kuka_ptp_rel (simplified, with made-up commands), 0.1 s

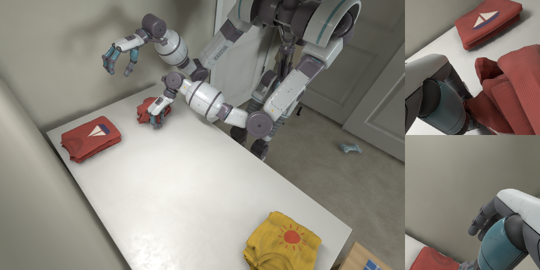R joints 42 21 6 120 21 -77 5, 754 -327 324, 50 1 -87, 87 3 50, 51, tips 21 22 153, 30 93 154, 6 94 155. L joints 58 0 -65 90 1 -92 68, 651 -235 24, 0 -1 -100, -100 -7 0, 0, tips 19 -45 154, 26 -64 155, 6 -61 153. Torso joints 509. Base. Camera 1062 527 841, -48 -49 -73, -75 66 5

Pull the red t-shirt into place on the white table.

R: GRIP(51.0)
L: PTP_REL {A1 0.06, A2 0.36, A3 0.29, A4 0.83, A5 0.20, A6 -0.54, A7 -0.28}
